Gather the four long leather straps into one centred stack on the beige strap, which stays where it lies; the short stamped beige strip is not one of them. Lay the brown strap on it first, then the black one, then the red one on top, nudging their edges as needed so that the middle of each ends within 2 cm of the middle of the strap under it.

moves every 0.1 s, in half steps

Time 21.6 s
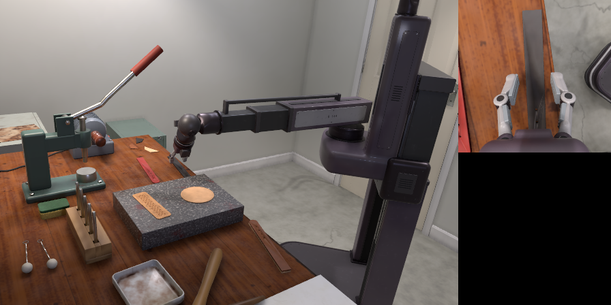C522 R462641571477586546589500545038e496599558

R499514504487500494500
R500512502489500494500
R500508500492500497500
R500504500494500497500
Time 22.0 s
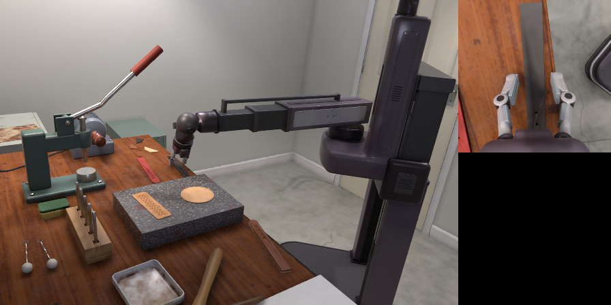C522 R462643571480590539589500545038e494599562

hold
hold
R500500500500500500479
hold
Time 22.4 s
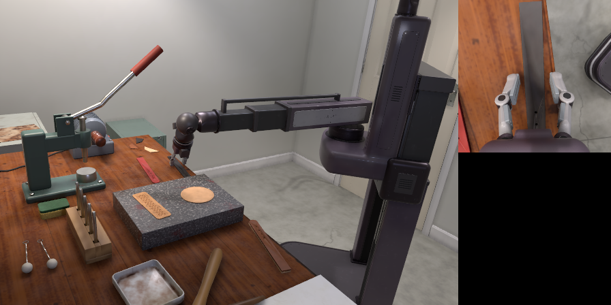C522 R462643571481590539589500545031e494599562

hold
hold
hold
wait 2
R500500500500500500490
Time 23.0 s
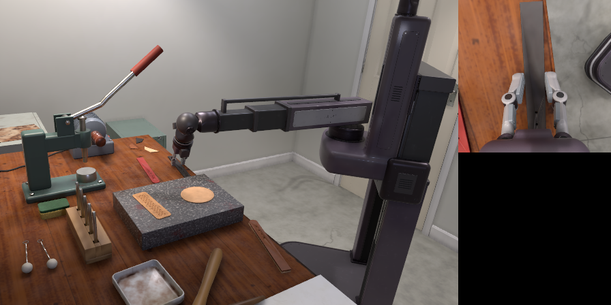C522 R462643571480590539589500545024e494599562

hold
hold
hold
hold
R498496500
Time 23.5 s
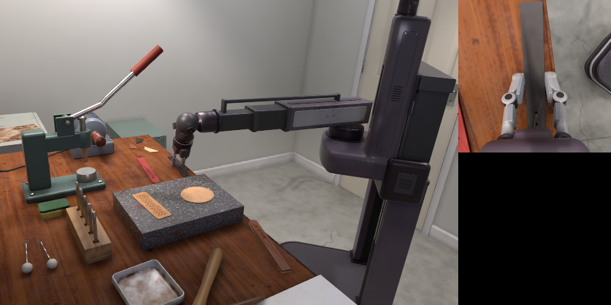C522 R462643571481590539589500545024e494599562

R498482500e500482500
R500466500e500466500
R502452500e502458498
R500444500e503456496
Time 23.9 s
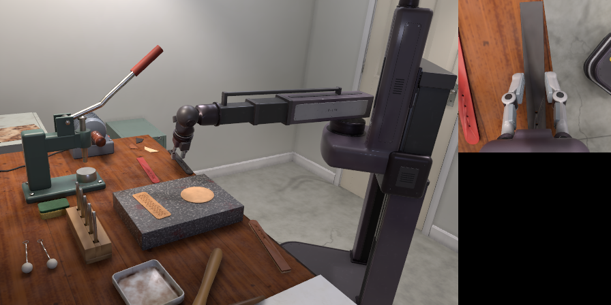C522 R462635571480590539589500545024e494593562

R500444500e503456496
R500446500e502458498
R500450500e500458502
R500462500e497458506
